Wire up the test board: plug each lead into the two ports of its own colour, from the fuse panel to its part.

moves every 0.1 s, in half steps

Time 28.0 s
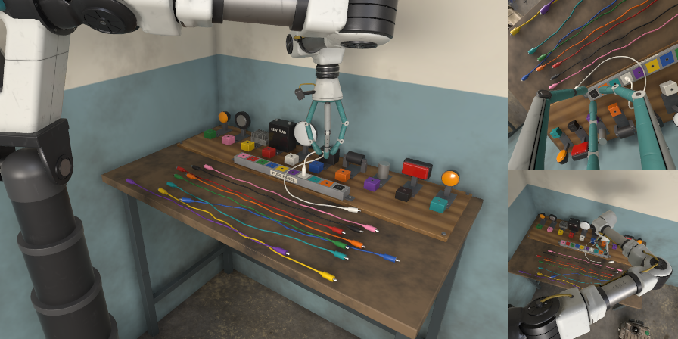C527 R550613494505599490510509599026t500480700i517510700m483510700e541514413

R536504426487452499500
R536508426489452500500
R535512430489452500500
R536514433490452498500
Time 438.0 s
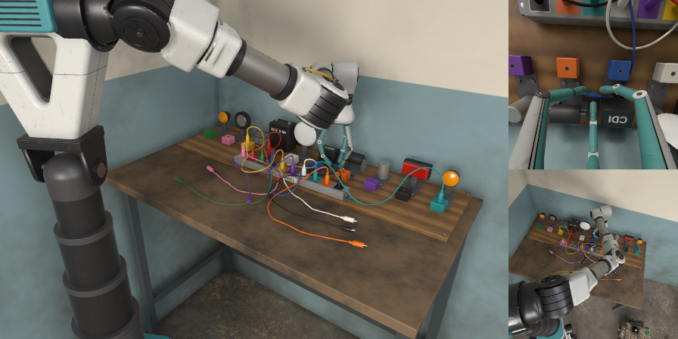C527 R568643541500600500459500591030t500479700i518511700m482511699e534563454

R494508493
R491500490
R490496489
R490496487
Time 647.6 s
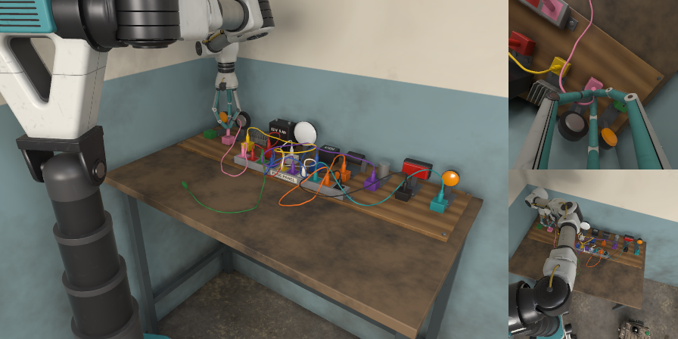C527 R475631597499600500419499559001t500495699i505503699m492505700e498526513

hold
hold
hold
R495498496t500510496i487492494m514491494
R494498493i488493495m513492495
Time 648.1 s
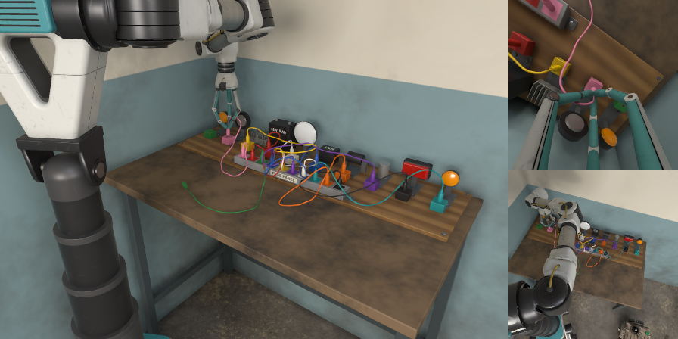C527 R475631597499600500419499559001t500495699i505503699m492505700e498526513

R494500493t500509497i489493495m512492495
R496504494i490494495m511493495
R498508495t500508497i490494496
R498512495m511493496
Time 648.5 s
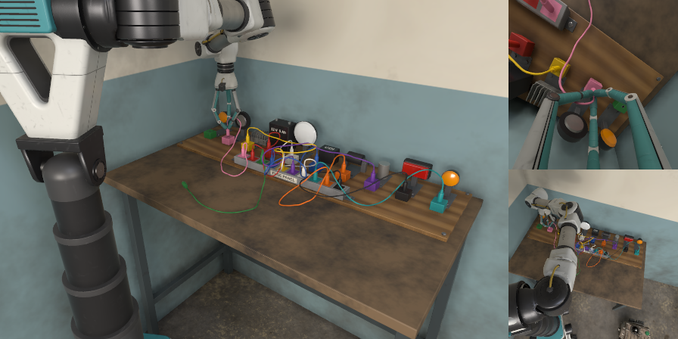C527 R475631597499600500420499559001t500495699i505504699m492505699e499526513

R498516495i491494496
R498520495m510493496
R498524495
R501528494t500507498
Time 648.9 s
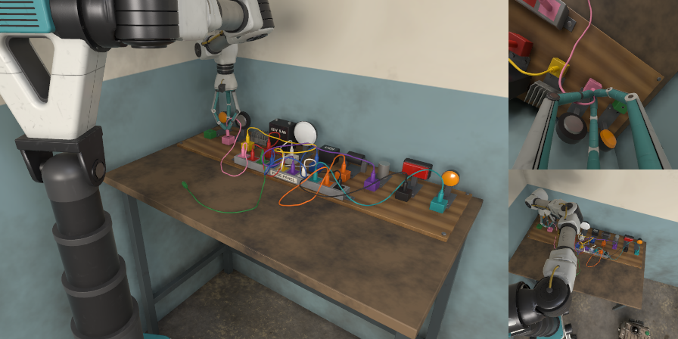C527 R475632597499600501420499559001t500496699i505503699m492506699e498527513

R501530494
R501532492
R501530492
hold
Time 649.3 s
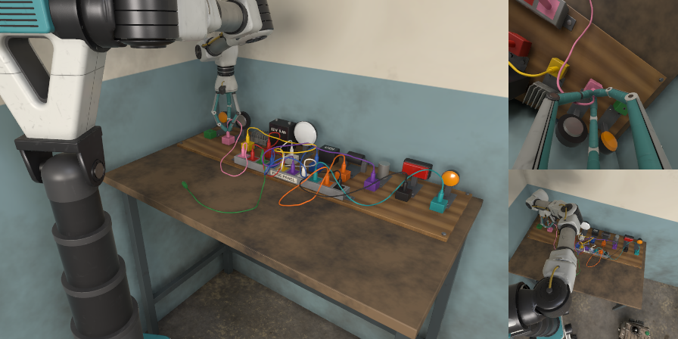C527 R475633597499600501420499559001t500495699i506503699m492506699e498528513

hold
R498516495
R498508495e495498502
R497502497
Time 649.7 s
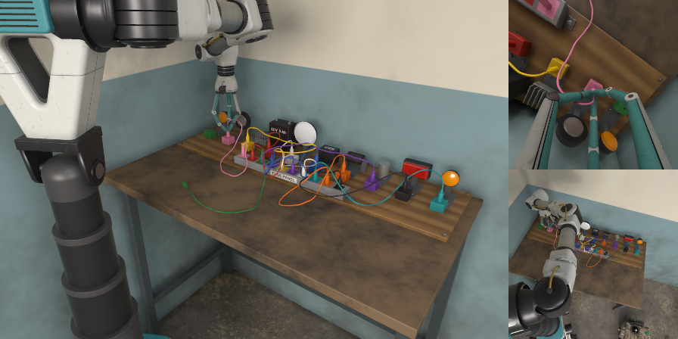C527 R475633597499600501420499559001t500495699i505503699m492506699e498528513

R497496497
R497494497
R497492497
hold
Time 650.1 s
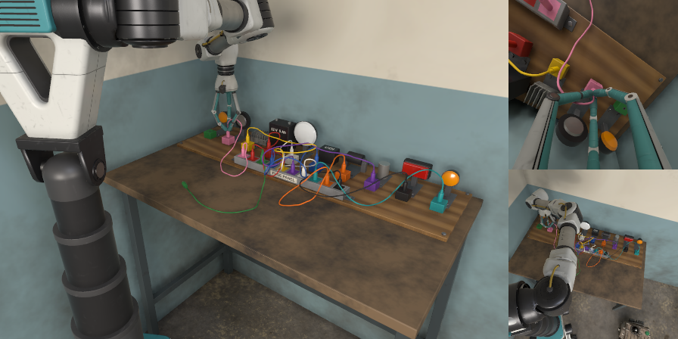C527 R475633597499600500419499559001t500495699i505502699m492505699e498527513

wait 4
R495494496
R495492496
hold
hold
R497494497
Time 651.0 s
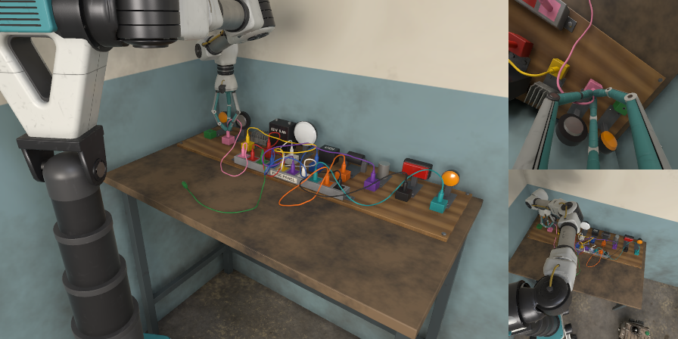C527 R475633597499600500419499559001t500495699i505502699m492505700e498526513

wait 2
R495496496t500505498i493497497m509494497
R493496495t500498499i500501499m502498498
R493494495t500489500i509506500m494503499
R495488496t500487500i512507500m492504499
R497472497m492505500
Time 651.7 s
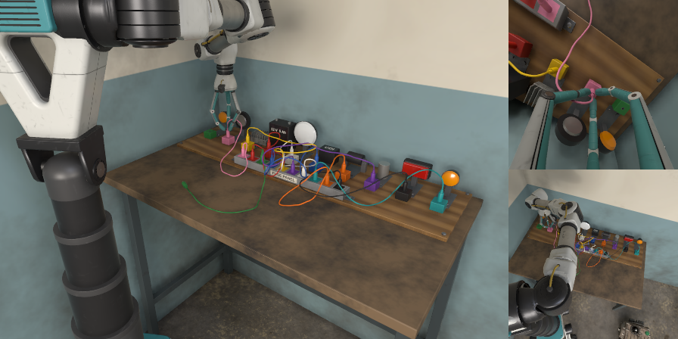C527 R474632596499600500419499559017t500485699i512507699m487507699e499526513

R499456497m496503501
R499458497
Rm501500500
hold
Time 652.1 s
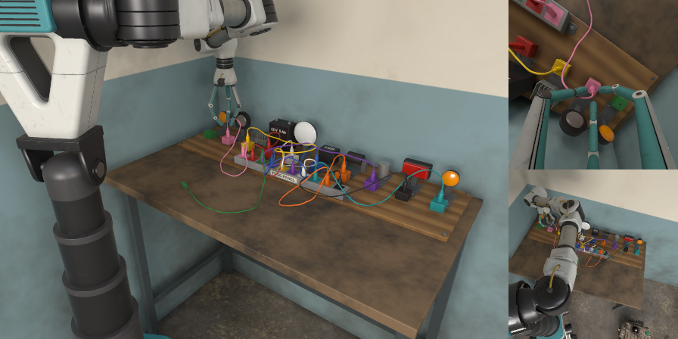C527 R474627596499600500419499559026t500481699i517509699m483510700e500523512

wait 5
R498498499
hold
hold
hold
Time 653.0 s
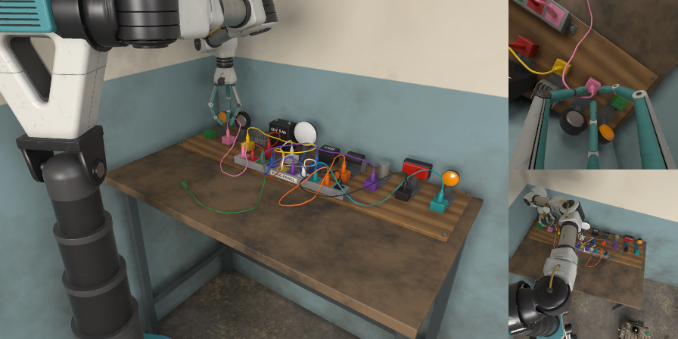C527 R475626596499600500419499559026t500481699i517509699m483510699e500523512

R496494498e498514499
R496480498e504534491
R496462498e505546483
R499442497e502546479
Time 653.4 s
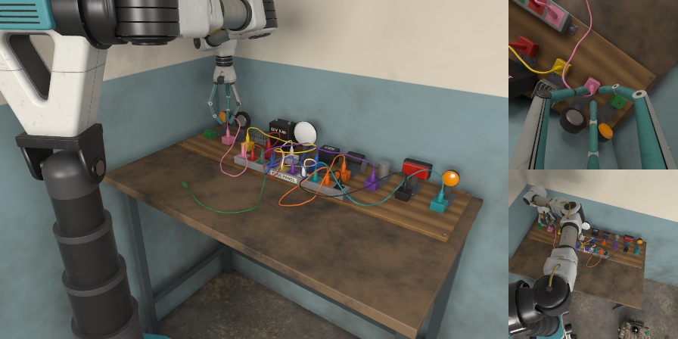C527 R474624597499600500419499559026t500481699i517509699m483510699e501526511

R500432496e495536481
R502432496501502498500e488526482
R502440496e478522486
R499458497e470524489
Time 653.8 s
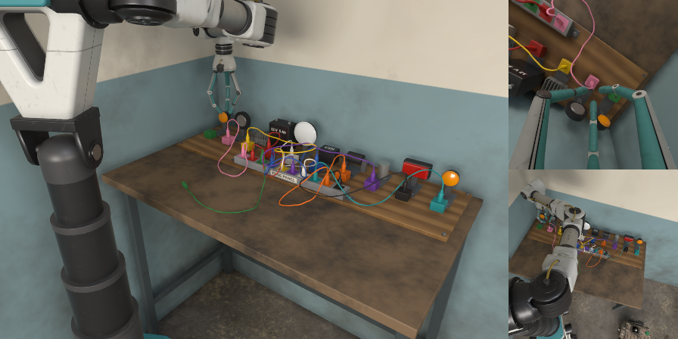C527 R474614596499600500420499559026t500481699i517509699m483510699e500531508

Re473526493
hold
R499496497
hold
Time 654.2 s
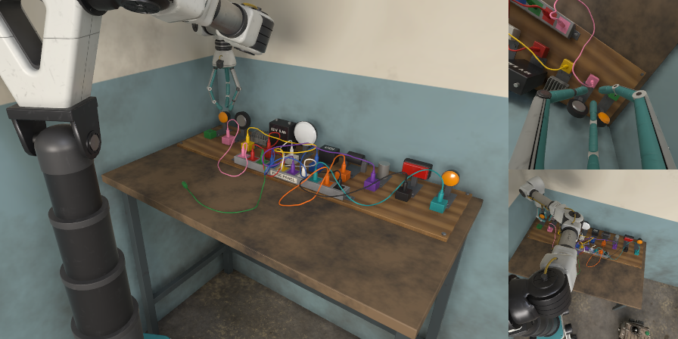C527 R474612596499600500420499560026t500481699i517509699m483510699e497534507

hold
hold
hold
R493490480501510503500
R488484458502522505500
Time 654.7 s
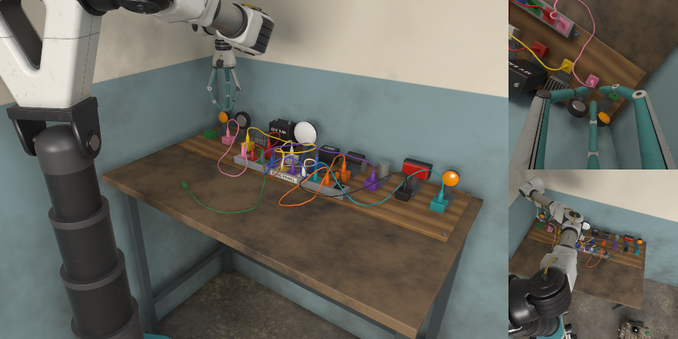C527 R474612596499600500420499560026t500481699i517509699m483510699e498535506

R482482431502534505500
R477482412503542508500
R470488393502546510500
R465492378502548510500
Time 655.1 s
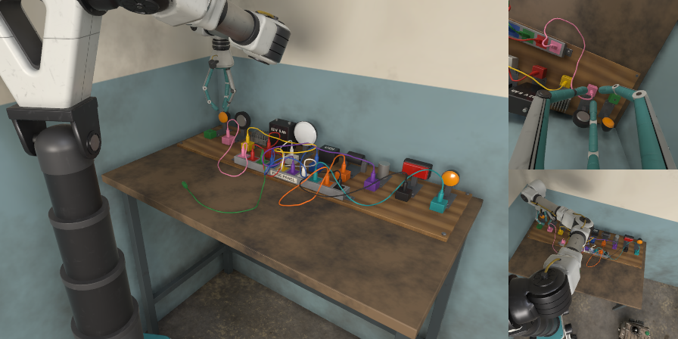C527 R471609584496600503434495575026t500481699i517509699m483510699e509539497

R461496368502550510500
R460500361502550510500
R459502358502548510500
R459506358502548510500
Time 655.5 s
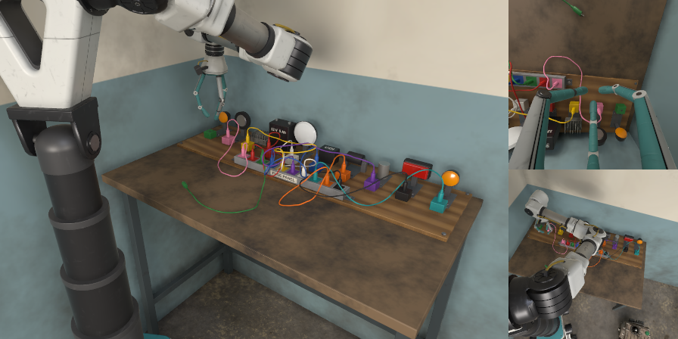C527 R465609564492599506457491590026t500481699i517509699m483510699e520546482

R457510357502548510500
R458514360502548512500e548522399
R458520364502548512500e543518401
R460522370502550512500
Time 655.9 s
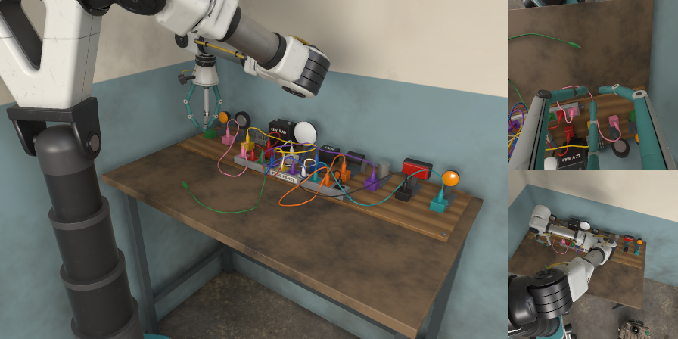C527 R459612543489599511482487597026t500481699i517509699m483510699e527550466

R463528379502550510500
R465530389504550511500
R469534400504550511500
R472536409504550511500
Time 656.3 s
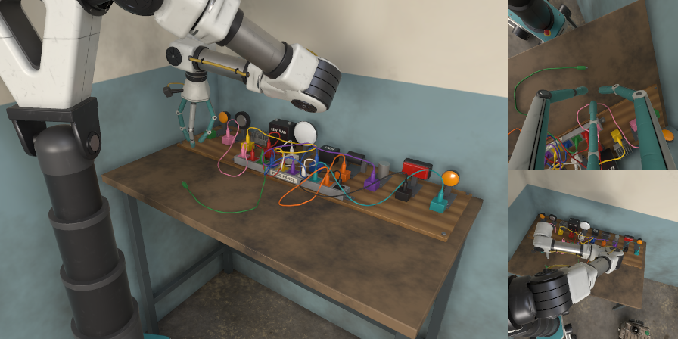C527 R454617525487598516510485598026t500481699i517509699m483510699e530554452

R477540422502550510500
R478544436502548510500
R483548449502548510500
R485550459504548511500
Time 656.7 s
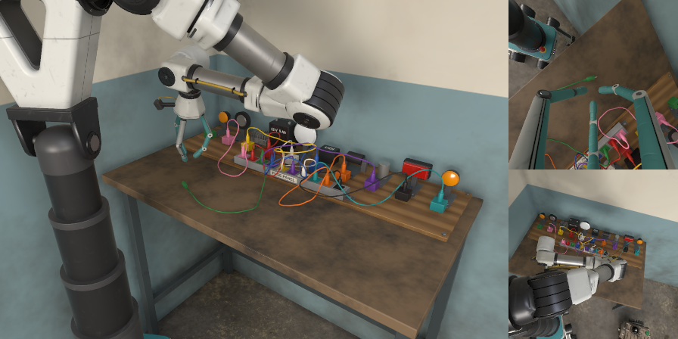C527 R451622515487597521533485593026t500481699i517509699m483510699e529559441

R490554467505546509500
R492558477503540508500
R494558484502528505500
R495554491
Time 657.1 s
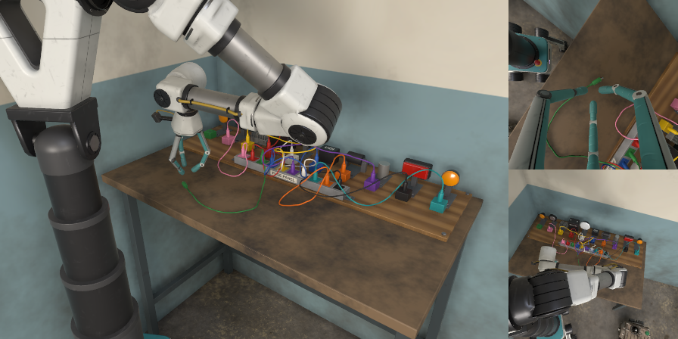C527 R449632511487596526556486581026t500481699i517509699m483510699e526564432

R498538495
hold
hold
hold
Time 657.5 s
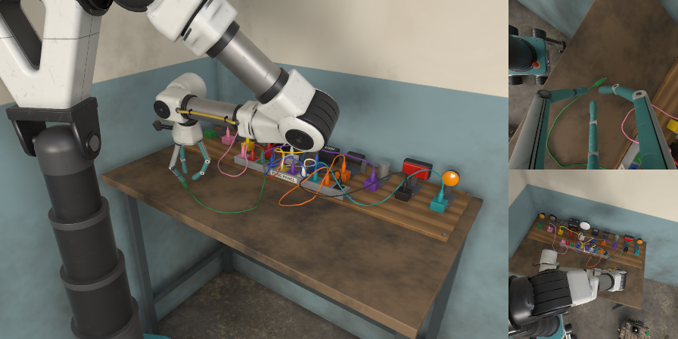C527 R450637510488596526559486580026t500481699i517509699m483510699e525565430

hold
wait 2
R490510513502500501500t500504500i496498500m503498500
R483522525504500502500e491510511
R479532533506498501500t500504499i495498499m505497499
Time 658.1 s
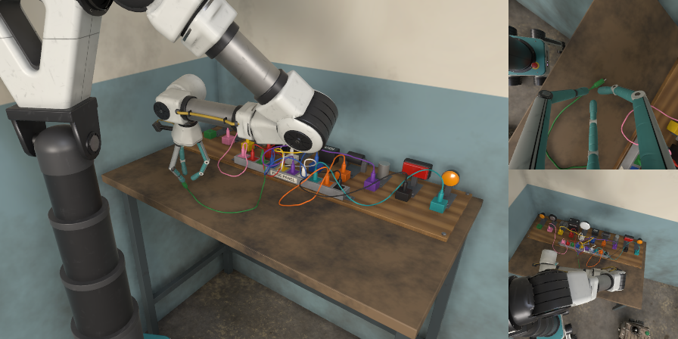C527 R449639512487595527559485580020t500484699i514508699m485509699e524566431

R480534531506498501500t500516494i481489492m520488492
R485534524t500505498i495497498m506496498
R489530515t500495502i505503502m495503502
R492522509i508505504
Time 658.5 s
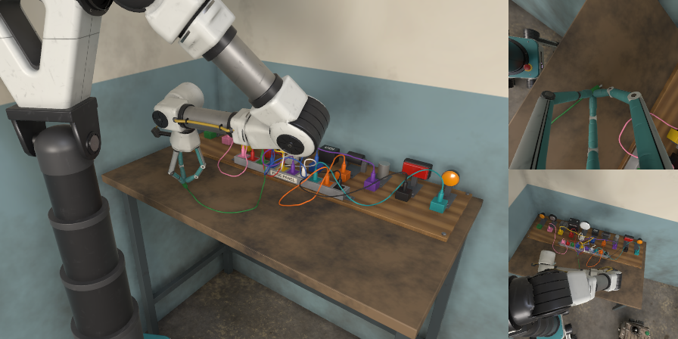C527 R446644516487595529558484580006t500489697i508504697m493504697e521569433

R496518505t500495502
R496514500m498501501
R498516499
R496512500
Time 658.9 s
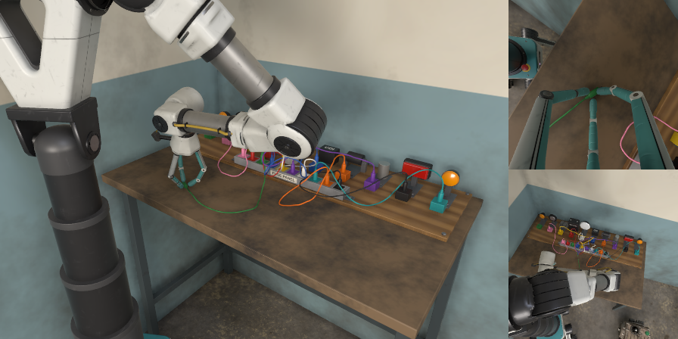C527 R446647517487595530558483580018t500484699i513507699m487508699e520570433

R496508505
R495508507i501501501
R494508508i502501502
hold
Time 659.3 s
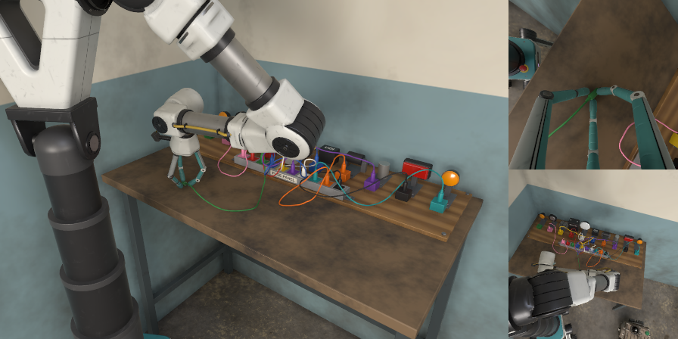C527 R445648518486594530558483580019t500484699i514508699m487508700e519571433

Ri500500501
hold
hold
R499504497504500502500t500505500m504497500
R499504497507500503500
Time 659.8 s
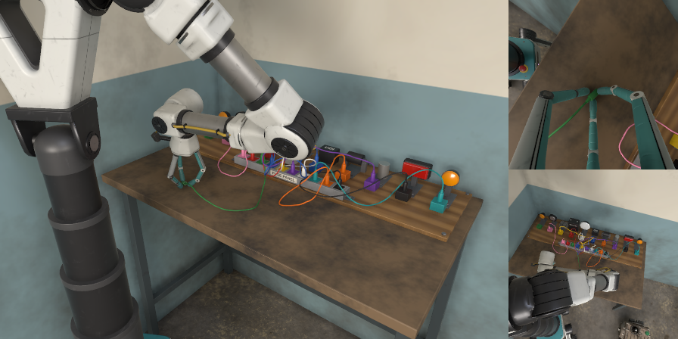C527 R445648519486594530558483580017t500486699i514508699m488507700e519571434

R500504496507500503500t500505500m504498500
Rt500502499i495497499m504498498
Rt500505497i490494496m508495496
R498500499t500506497i489493496m509494496
